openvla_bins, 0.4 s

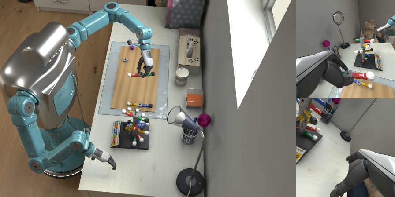R -223 321 1608, -3 57 82, 94 30 -17, 96, tips 15 -12 123, 21 106 124, 4 106 125. L -37 -139 1787, -36 73 58, -63 -65 43, 13, tips 15 -27 124, 15 -66 125, 7 -45 63. Base. Camera 1630, 3 -57 -82

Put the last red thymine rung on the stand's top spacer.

128 128 128 128 128 128 255 128 128 128 128 128 128 128 128 128 129 161 61 128 121 119 0 128 128 128 128 128 128 128 128 128 128 128 128
